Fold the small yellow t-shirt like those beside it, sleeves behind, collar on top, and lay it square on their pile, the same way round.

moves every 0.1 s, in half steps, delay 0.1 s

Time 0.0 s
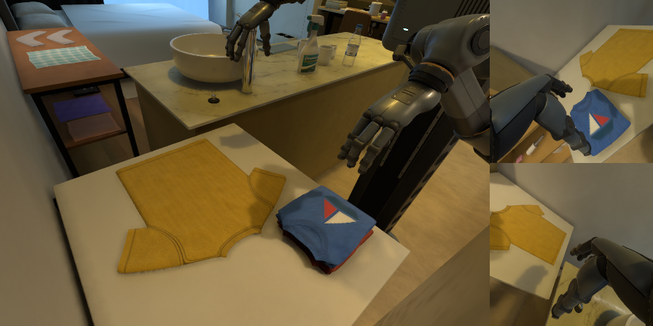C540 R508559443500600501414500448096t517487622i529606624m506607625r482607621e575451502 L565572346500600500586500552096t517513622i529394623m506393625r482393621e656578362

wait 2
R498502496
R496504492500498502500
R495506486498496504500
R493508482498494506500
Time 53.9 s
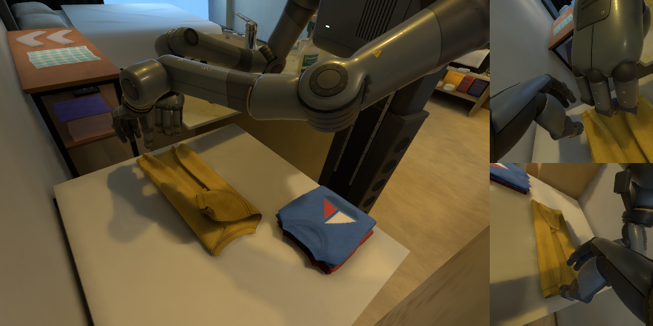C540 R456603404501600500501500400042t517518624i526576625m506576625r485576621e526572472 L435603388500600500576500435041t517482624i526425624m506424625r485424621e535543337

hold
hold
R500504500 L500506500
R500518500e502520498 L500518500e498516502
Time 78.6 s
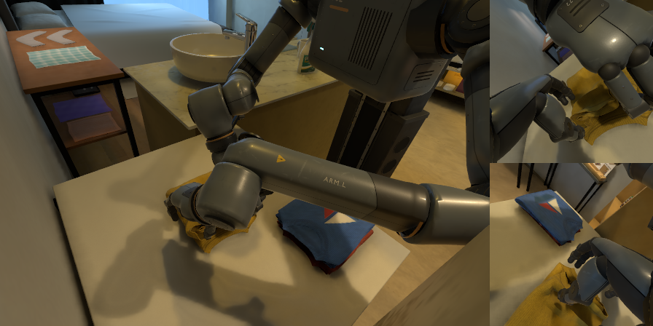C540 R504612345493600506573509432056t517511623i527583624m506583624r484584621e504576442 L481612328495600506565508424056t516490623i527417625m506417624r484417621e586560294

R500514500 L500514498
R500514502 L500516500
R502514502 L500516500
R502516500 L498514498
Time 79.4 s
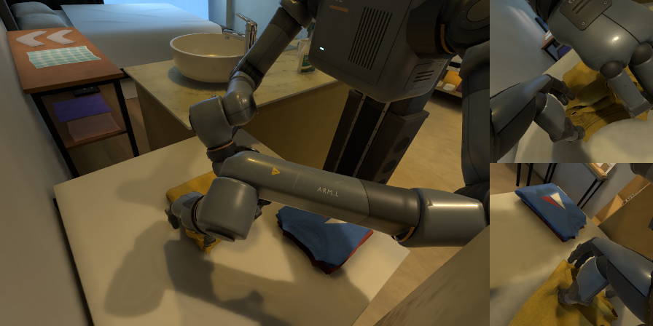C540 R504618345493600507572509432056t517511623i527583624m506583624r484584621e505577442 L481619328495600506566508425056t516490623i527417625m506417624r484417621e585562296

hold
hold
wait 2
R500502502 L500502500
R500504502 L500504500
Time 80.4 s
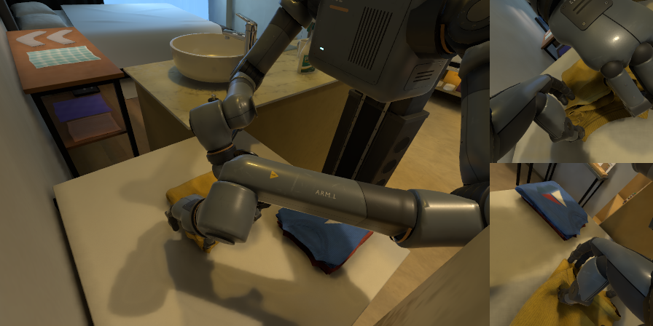C540 R504620346493600507572509432056t517510623i527583624m506583624r484584621e506577443 L481620328495600506566508425056t516490623i527417625m506417624r484417621e585562296

R500506500 L500508500
R500506502 L500508500
R500506502
hold
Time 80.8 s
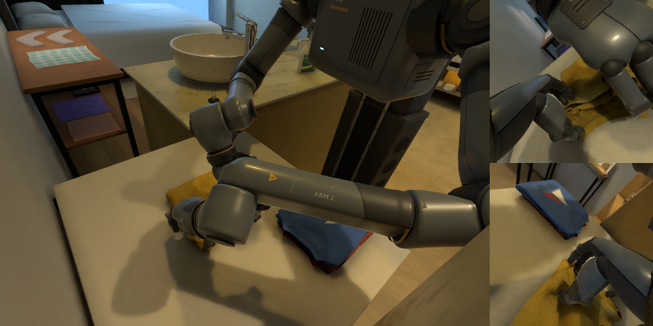C540 R504622346493600506572509432056t517510623i527583624m506583624r484584621e506577443 L481622328495600506566508425056t516490623i527417625m506417624r484417621e585563297

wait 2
R498502500t500499501 L500504500
R498504500 Lm500499500
R500504500 L500506500
R500504500
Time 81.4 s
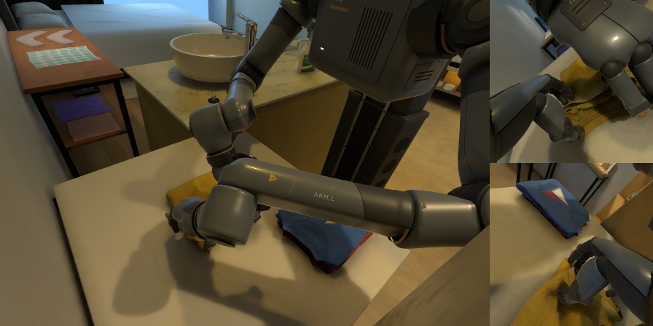C540 R504622346493600507572509432057t517510624i527583624m506583624r484584621e506577443 L481622328495600506566508425057t516490623i527417625m506417624r484417621e585563297

R500506500i500501500 L500506500
R498506500t500498499 Lt501501500
R498506502t500502499i500498500m500499500r501494500 Lm500500501
Rt500506500i500495500m500498500r501493500 L500508500
Rt500505500r501493500
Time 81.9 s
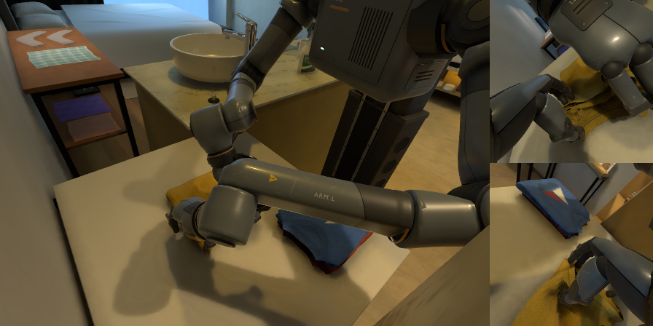C540 R504622346493600506572509432056t517510623i527582624m506583624r484581621e506577443 L481622328495600506565508425057t516490623i527417625m506416625r484417621e585563297

R498506500m500498500
Rt500503500m500498500r500497500 Lt501500501
Rt500502500
R500506500r500498500
Rm500499500
R498506500502500500500t500502500 L500508500m500500499
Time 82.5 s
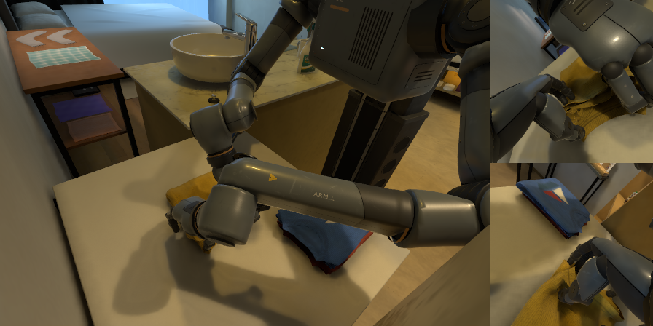C540 R504622346493600507572510432052t517511624i526578624m506580624r485574621e506577443 L481622328495600506565508425057t516490624i527417625m506416625r484417621e585563297

R496506502504500502500 L500508502t501501500i500501501m500502500r500501500
R496508504504500504500t501506500i500497500m500498500 L498508504502500500500i500501500m500501499r500504500
R496508504504500504500t501508500i500496500 Lt501491500i500506500m500503500r501506500
R494508506t501513499i499493500m500496500r500499500 L498508504t502480498i499511499m500505499
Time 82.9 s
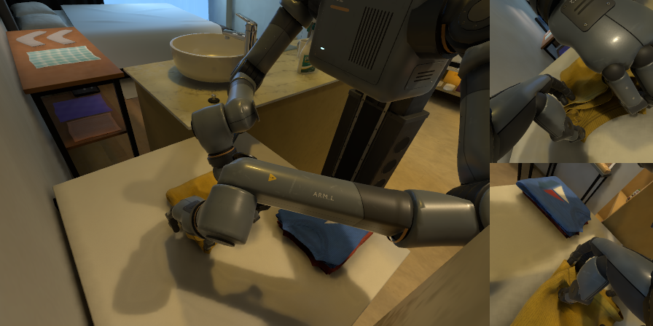C540 R504622346491599508572513432049t517513624i526578624m506579624r485574621e506577442 L481622329494600506565508425057t516491624i527419625m506418624r484419621e584563297

R494506506t501519497i499489499m500494499r500498500 L498508504502500500500t502470495i499516498m500508499
R494506506502500502500t501520496i499488498m500492499r500496500 L498508502t502473493i499517497m500511498r501506500
R496506504504500502500i499491498m500492499r500495500 L498508500t501485496i499514498m500511499r501509500
R498506502t501509498i500495499r501494500 L500508498500500500500t500496500i499509499r501510500
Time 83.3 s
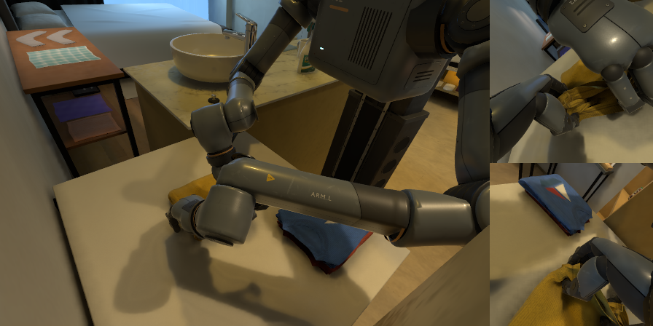C540 R503622347489599510572515432023t517530621i525566623m506572623r485571621e505577443 L480622330494600507565509425016t518462619i525432623m506428623r485426621e584564297

R498506502502500500500t501503500i500498500m500496500r501494500 L500508498t499504502i500505500m500504501r501508500
R496506502502500502500t500501501i500499501 L500508498502500500500t499505502i500503500r501506500
R496506504i500498500m500497500r500496500 L498510500t500505502m500502501r500505500
R496506504502500502500t501505500i500496500m500496500 L498510500502500502500t500504501i500502500r500504500
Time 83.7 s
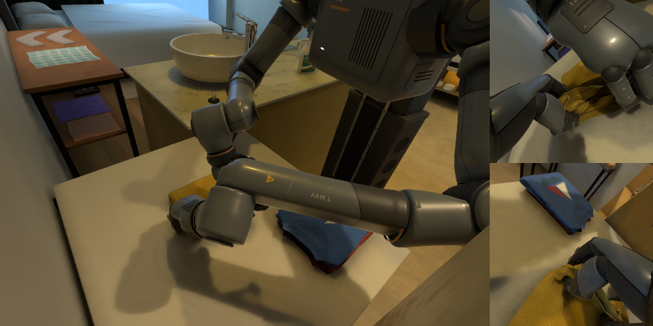C540 R502623348488599511572517432017t517532621i525564623m506568623r486565621e505576442 L480622330493599509565511425016t517466621i525435624m506433624r486436621e584564298

R494506506t501505499i500495499m500495500r500497500 L498508500t500503501
R494508506504500502500t501509497i499493498m500494499r500497500 L498508500t500497500i500503500m500503500r500502500
R494508504t501510497i499493498m500494499r500497500 L498508500500500500500t500494499i500505500
R494506504t502514495i499490497m500493498 L498510500t501486496i499509498m500505499r500501500
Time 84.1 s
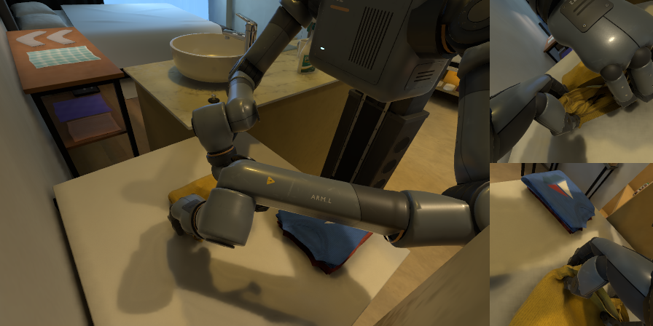C540 R501623348486598513572519433010t517536621i525561623m506564624r486561621e504576442 L479622331491599510565513425014t517467622i525437624m506436624r486439621e584564298

R494506506504500502500t502515495i499489497r500498500 L498510500502500500500t502482494i499512497m500507498r500502500
Rt502518493i499487496m500493498r500498500 L498508500502500502500t503480492i499513495m500508497r500502500
R496508504504500502500t503519493m500493498r500498500 L498508500t503481492i499513495m500507498r500503500
R494508504504500502500i499487496m500493498r500498500 L498508502502500500500t503481492i499514495m500506498
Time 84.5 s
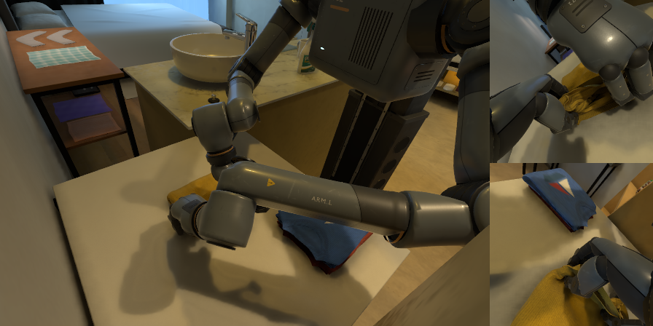C540 R501623349485598514571521433008t517536621i525560623m506562624r486559621e504576442 L479622331490599511565515425005t517462621i525440623m506440623r486441621e585565298

R494506506504500502500t503520492i499486495m500492497r500497500 L496508502502500500500r500502500
Lt503480492m500506498
R496508504t503521492i499485495 L498508500500500500500i499514495r500502500
Rr500498499 Lm500507498
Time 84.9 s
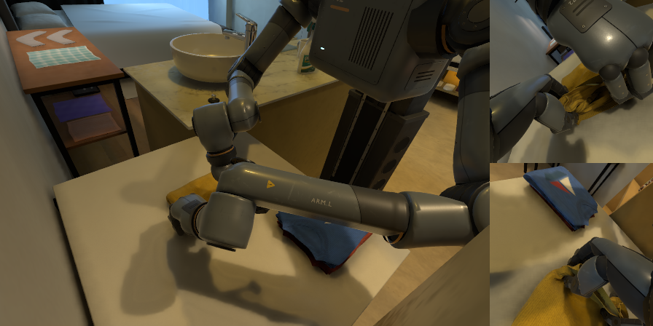C540 R500623349483597516571523433007t517536622i525560624m506561624r487557621e503576442 L479622331489599513565517426005t517462621i525440624m506441623r487444621e585565299

Rm500492498 Li499515495
Rt503522491i499485494m500491497r500497500 L498508500t503479491r500501500
Rt503523491 Li499515495m500507497
Ri499484494 Lt503478491i499515495r500501500
hold
L498508500i499516494m500508497r500501500
Rm500491497r500498499 Lt503477490r500501500
Lr500501500
Lm500508497
Rt503524490r500498499
Li499516494r500501500
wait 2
R496504502 L498506500t503476490i499516494
